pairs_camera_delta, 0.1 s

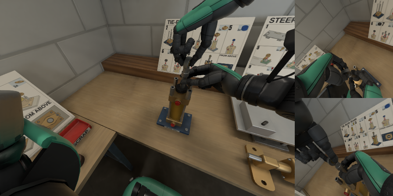R 121 -60 318, -85 10 52, 31 -70 64, 9, tips 16 34 124, 24 57 125, 6 58 125, -10 40 60, -21 39 54. L 112 -105 275, 7 71 71, 78 40 -48, 8, tips 15 -35 124, 24 -57 126, 6 -57 125, -10 -40 66, -21 -39 59. Base. Head 24 36. Camera 1255, -7 -70 -71

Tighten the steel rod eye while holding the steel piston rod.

R: position x=+1 y=+2 z=+3 rotation rx=-0.3 ry=+0.2 rz=+0.0 grip=-9 thumb thumb_x=+4 thumb_y=+35 thumb_z=-18 index index_x=-4 index_y=-18 index_z=-8 middle middle_x=+0 middle_y=-17 middle_z=-10 ring ring_x=+0 ring_y=+0 ring_z=-1 little little_x=+0 little_y=+0 little_z=-1 | L: position x=+1 y=+3 z=+3 rotation rx=+0.8 ry=+8.4 rz=+8.5 grip=-8 thumb thumb_x=+5 thumb_y=-36 thumb_z=-19 index index_x=-5 index_y=+21 index_z=-9 middle middle_x=-1 middle_y=+17 middle_z=-10 ring ring_x=+0 ring_y=+0 ring_z=-3 little little_x=+1 little_y=+0 little_z=-3 | base forward=+0 left=+0 turn_left=+0.0
